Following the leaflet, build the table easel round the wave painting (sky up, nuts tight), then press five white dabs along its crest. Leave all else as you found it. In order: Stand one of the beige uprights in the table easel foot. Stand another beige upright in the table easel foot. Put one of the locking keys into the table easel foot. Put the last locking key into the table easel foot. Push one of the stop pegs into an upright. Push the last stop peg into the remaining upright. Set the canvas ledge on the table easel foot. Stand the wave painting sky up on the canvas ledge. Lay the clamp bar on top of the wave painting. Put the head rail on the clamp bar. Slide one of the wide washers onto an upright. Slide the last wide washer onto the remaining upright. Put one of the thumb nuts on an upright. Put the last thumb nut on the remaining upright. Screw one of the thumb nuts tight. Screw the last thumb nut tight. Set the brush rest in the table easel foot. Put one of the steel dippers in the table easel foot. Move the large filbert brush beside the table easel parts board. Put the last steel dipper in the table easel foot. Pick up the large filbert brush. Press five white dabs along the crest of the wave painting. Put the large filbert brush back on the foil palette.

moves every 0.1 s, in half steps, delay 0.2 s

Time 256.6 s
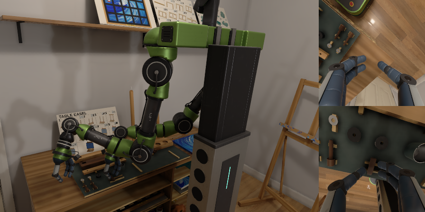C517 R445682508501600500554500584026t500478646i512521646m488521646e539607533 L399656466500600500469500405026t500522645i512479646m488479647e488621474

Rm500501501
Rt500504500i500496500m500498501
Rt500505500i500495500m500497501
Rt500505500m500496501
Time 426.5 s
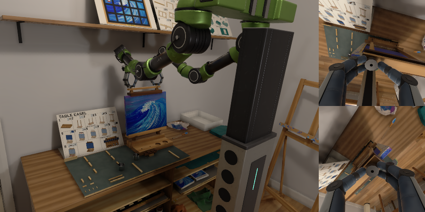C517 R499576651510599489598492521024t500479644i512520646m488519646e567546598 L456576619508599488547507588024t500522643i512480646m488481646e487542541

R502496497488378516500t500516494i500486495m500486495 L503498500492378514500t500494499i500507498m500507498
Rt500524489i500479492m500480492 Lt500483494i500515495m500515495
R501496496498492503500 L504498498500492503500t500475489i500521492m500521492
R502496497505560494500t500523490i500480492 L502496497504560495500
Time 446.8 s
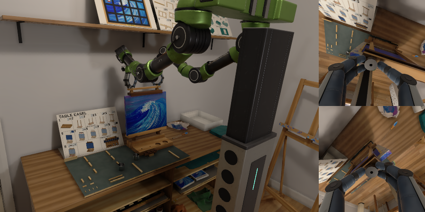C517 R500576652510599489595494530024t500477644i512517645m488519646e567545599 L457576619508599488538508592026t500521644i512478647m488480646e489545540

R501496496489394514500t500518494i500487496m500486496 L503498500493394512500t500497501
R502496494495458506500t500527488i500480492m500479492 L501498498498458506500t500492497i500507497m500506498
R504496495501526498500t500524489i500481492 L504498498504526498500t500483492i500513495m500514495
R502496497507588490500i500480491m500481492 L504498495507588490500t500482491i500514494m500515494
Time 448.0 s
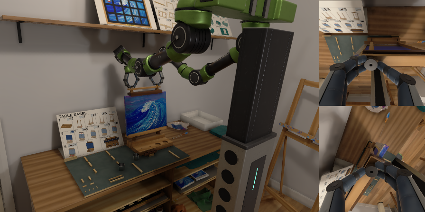C517 R500576652509599488589487456023t500477644i512516646m488518646e567551593 L457577619508599489591497541024t500520644i512479647m488481646e484531545

hold
hold
hold
Li500500499
R502500497
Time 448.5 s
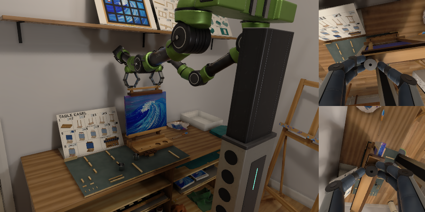C517 R500576652508599489587487453024t500477644i512517646m488518646e567552592 L457576619509599489592496539026t500521644i512478646m488479646e484530546

R504502498
Rt500501500
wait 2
R501498498498468503500t500501499 L502498497498470503500
R501498496494434508500 L502498497494436508500
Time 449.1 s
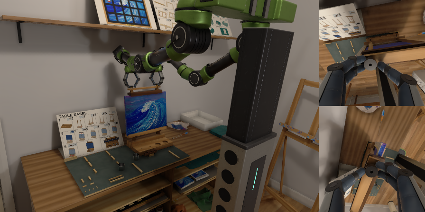C517 R500576652508599489587487453024t500477644i512517646m488518646e567552592 L457576619509599489592496539026t500521644i512477646m488479646e484530546

R501498496489396512500t500501499 L502500497490398513500
R504498495488374513500 L502498497489374514500m500499500
R504496498487360518500t500501500 L504498498488362516500t500501501i500500501
R502496497487358518500t500496502i500502501m500502501 L503498500491358516500t500499501i500503501m500504500
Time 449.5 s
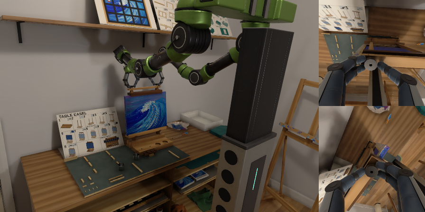C517 R500577652510599489599489490024t500477643i512518646m488518646e568548597 L457577619508599488571503570026t500521644i512478646m488479646e487541541

R502496497487368518500t500506499i500494498m500494498 L503498500491370516500t500498501
R501496496489394514500t500517494i500486495m500486495 L501498498493396512500t500497501i500505500
R501496496494458508500t500526489i500479491m500480492 L501498498498460506500t500494498i500505498m500504499
R501496496501528498500t500523490i500481492 L504498498502526497500t500484493i500512495m500512495
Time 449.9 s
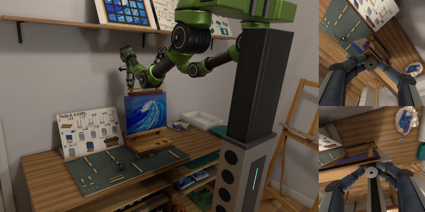C517 R501577652510599489577499564022t500477644i512516646m488517645e564534604 L457577619508599488501512599024t500521645i512479647m488481646e494551538

R502496497507588490500t500523490i500480492m500482493 L505498496507588490500t500479489i500516493m500516493
R502496497511624486500 L504496495510622487500t500483493i500515495m500514495
R502496497514640485500 L504496495514638485500t500483493i500516495m500515495
R502496497514644485500t500517493i500485494m500486495 L502496497513642482500t500486495i500513496m500512496
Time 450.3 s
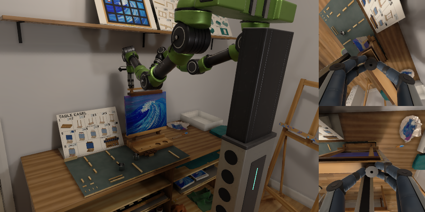C517 R500577652510599489590496543018t500480643i512515645m488515645e566541601 L457577619508599488525510596019t500517644i512481646m488483646e491548539

R501496498512632487500t500506498i500495498m500495498 L502496497513630482500t500495499i500504499m500504499
R501496498510606490500t500499500i500501500m500501500 L504496498511606486500t500501500i500499500m500499500
R500496497505542496500t500499500i500502500m500502500 L504496498506540492500t500502500i500498500m500498500
R501496498499474504500 L504496498499474502500i500498500m500498500
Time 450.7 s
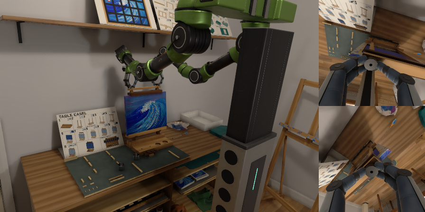C517 R501577652509599488596488475020t500479643i512515645m488515645e568551594 L457577619507599488581501559020t500518644i512480646m488482646e485534544

R502498497493412510500 L502498497493412510500
R504498498489376514500 L502498497489378514500
R504498495487360518500 L504498498488362516500t500500499
R502498497486356519500t500496502i500502501m500502501 L503498500490358517500t500503501i500504500m500503500
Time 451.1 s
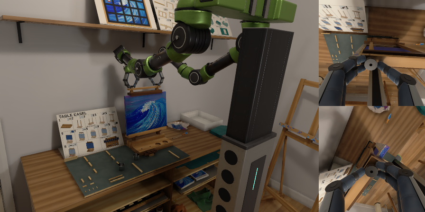C517 R500577652510599489599490499023t500477644i512517646m488518645e568548597 L457577619508599488564504576025t500520644i512478647m488480646e487541541

R502498497487368518500t500507499i500494499m500495499 L503498500491370516500t500497499i500504499m500503499
R501496496489394514500t500518494i500486495m500486495 L501498498493396512500t500486495i500512496m500511496
R502496494495458506500t500526488i500480491m500480492 L501498498499458504500t500475489i500518493m500518493
R502496494501526498500t500521491i500484493m500483493 L502498497504526498500t500476488i500520492m500519492
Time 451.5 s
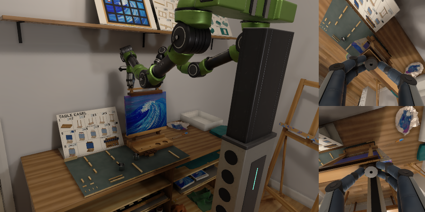C517 R500577652509599489577500564022t500477644i512516646m488517646e564534604 L457577619508599488501512599023t500521644i512480646m488482646e494551538

R504496495507588490500t500516494i500487495m500486495 L504496495509586492500t500477489i500521492m500519492
R502496497511624486500t500515495i500488496 L504496495510622487500
R502496497514640485500 L504496498512640484500t500478490
R501496498514644485500t500513495i500490496m500488496 L504496498513642482500t500483493i500516494m500515495
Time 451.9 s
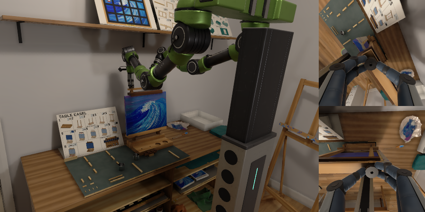C517 R501577652510599489590496543019t500479644i512514645m488516645e566541601 L457577619508599488524510596018t500517643i512481646m488483645e491548538

R501496498512632487500t500505499i500497499m500496499 L504496498513630482500t500494498i500506498m500505498
R501496498510606490500t500499500i500501500m500501500 L504496498511604486500t500501500i500499500m500499500
R500496497505542496500t500499500i500502500m500502500 L504496498506542492500t500502500i500498500m500498500
R501496496499474504500 L502496497499474502500
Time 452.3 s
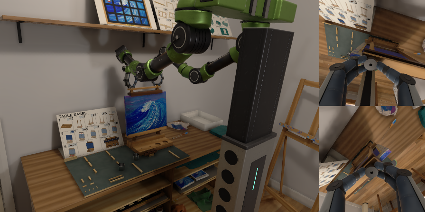C517 R501577652509599488596488475020t500478644i512515646m488517646e568551594 L457577619507599488581501559020t500518643i512480646m488482645e485534544

R502498497493412510500 L502498497493414510500
R504498495489376514500 L502498497489378514500
R502498497487360518500 L504498498490362517500
R502498497486356519500t500497501i500502501m500502501 L503498500490358517500t500504502i500499501m500502501
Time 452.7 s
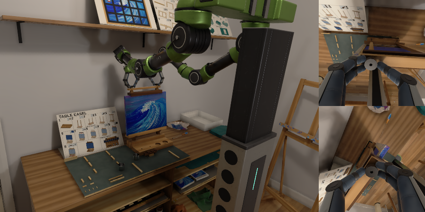C517 R501577652510599489599490499024t500477644i512517646m488519646e568548597 L457577619508599488565504576024t500520644i512478646m488480645e487541541

R502496497487368518500t500507499i500494499m500494499 L503498500491370516500t500499500i500503499m500502500
R502496494489394514500t500518493i500486495m500486495 L501498498493394512500t500488496i500511497m500510497
R502496494495458506500t500526489i500480492m500480492 L501498498499458504500t500476490i500520493m500518493
R501496496501528498500t500524489 L502498497504526498500t500476489i500520493m500519493
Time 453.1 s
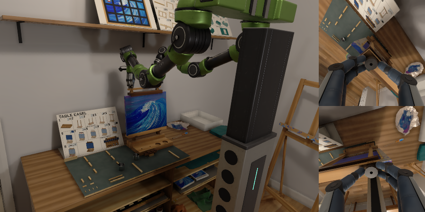C517 R501577652509599489577500564022t500478644i512516646m488517646e564534604 L457577619508599488501512599024t500521644i512479646m488482646e494551538

R502496497507588490500t500522491m500482493 L502498497507588490500t500477489i500521492
R502496497511624486500t500516494i500488495m500486495 L504498495510622487500t500480491i500519493m500516494
R502496497512640484500 L504496498512640484500t500484494i500516495m500512496
R501496498514644485500t500512496i500491497m500490497 L502496497515642484500t500487495i500513496m500510496
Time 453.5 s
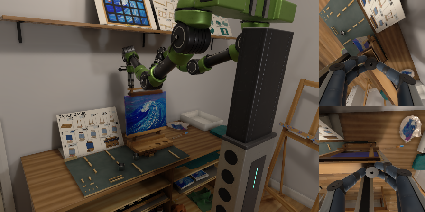C517 R500577652509599489585498552018t500480643i512514645m488516645e566541601 L457577619508599488515511598018t500518643i512481645m488484645e491548539

R501496498514632488500t500504499i500497499m500496499 L504496498513630482500t500495499i500505499m500504499
R501496498512606491500t500499500i500501500m500501500 L504496498512606484500t500501500i500499500m500499500
R500496497505542496500t500498500i500502500m500502500 L504498498506542492500t500502500i500498500m500499500
R501498498498474503500 L502498497499474502500
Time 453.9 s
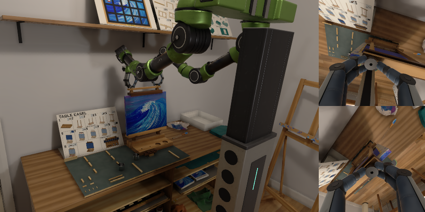C517 R501577652509599488596488475020t500479644i512515646m488517646e568551594 L457577619507599488581501559020t500519644i512480646m488483646e485534544

R502498497493412510500 L502500497493412510500
R502498497489376514500 L502498497489378514500
R502498497488360516500 L504498498489362514500
R502498497487356518500t500497502i500500501m500498501 L503498500491358516500t500504502i500503501m500498501
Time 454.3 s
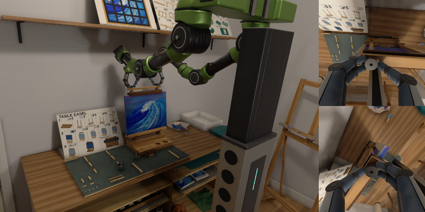C517 R501577652510599489600490499024t500477644i512517646m488519646e568548597 L457577619508599488564504577024t500521644i512478646m488481646e487541541

R502496497487370518500t500507498i500494498m500494498 L503498500491370516500i500504501
R502496494489394514500t500518494i500486495m500486495 L503498500493396512500
R502496494495458506500t500528487i500479491m500480491 L504498498498460506500t500490497i500507497m500508497
R501496496501526498500t500525489 L504498498502526497500t500479492i500514494m500517494
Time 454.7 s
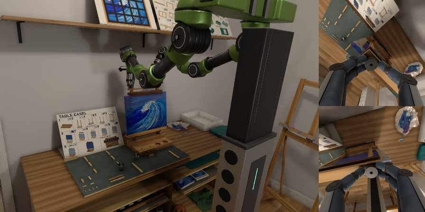C517 R501577652509599489577500564021t500478644i512516646m488516646e564534604 L457577619508599488501511599027t500524645i512481647m488480647e494551538

R502496497507588490500i500479491m500481492 L504498495507588490500t500472487i500520491m500522491
R502496497511624486500t500523490 L504496495510622487500t500479490i500518492m500518493
R502496497514640485500 L504496495514638485500t500485494i500514495m500513496
R501496498512638487500 L504496498513636482500t500483493i500516494m500515495
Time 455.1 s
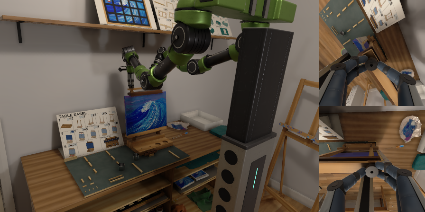C517 R500577652510599489585498552018t500480643i512515645m488516645e566541601 L457577619508599488515510598019t500518644i512482646m488484645e491548538

R501496498510600493500 L504496498511598486500t500481492i500518493m500517494
R501496498505556496500 L504496498506554492500t500478491i500519492m500519493
Lt500481492i500518493m500517493
Lt500486495i500513495m500512495
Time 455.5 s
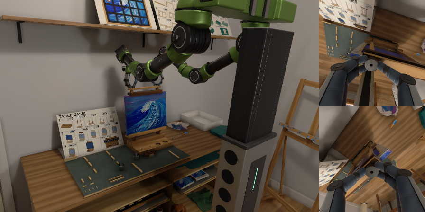C517 R500577652509599488598489482018t500480643i512515645m488515645e568550595 L457577619508599489577501564019t500518644i512482646m488484646e486538542

Lt500487495m500512496
hold
hold
hold
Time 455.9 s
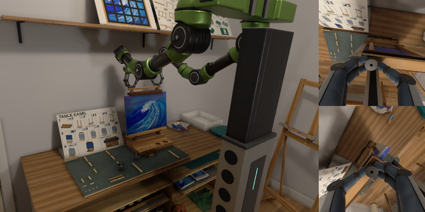C517 R500577652509599488597489480018t500480643i512515645m488515645e568550595 L457577619508599489578501563019t500519644i512482646m488483646e486538543

R501492498
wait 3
R504492498504532498500t500512496i500489496m500490497 L502496497504532495500t500494498i500506498m500506498
R504494498506552495500t500501500i500499500m500499500 L505496496505552494500t500501500i500501500m500501500
R502494497504526498500t500499500i500501500m500501500 L504496498502526497500t500501500i500499500m500499500
R502496497498470503500t500499500i500502500m500502500 L505498496499470504500t500502500i500498500m500498500
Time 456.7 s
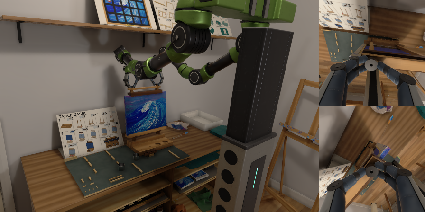C517 R500577652509599488595488472019t500479644i512515646m488516645e568551594 L457577619508599489583500556020t500519644i512482646m488483646e485534544

R502496497493412510500 L502498497494412511500
R504498498489376514500t500500499 L502498497489378514500
R504498498487360518500m500500499 L504498498489362514500
R502498497485356516500t500498501i500501501m500501501 L503498500489360514500t500499501i500503500m500502500
